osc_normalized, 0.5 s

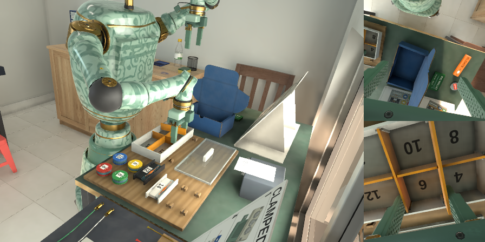R 432 -148 43, 0 0 -100, 7 100 0, 61. L 330 138 337, 0 0 -100, 0 100 0, 110. Camera 765 -920 519, -35 83 -44, 90 43 10

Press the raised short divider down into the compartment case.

[0.002, 0.001, 0.055, 0.000, 0.000, 0.000, -0.24, 0.000, 0.000, 0.000, 0.000, 0.000, 0.000, -1.00]
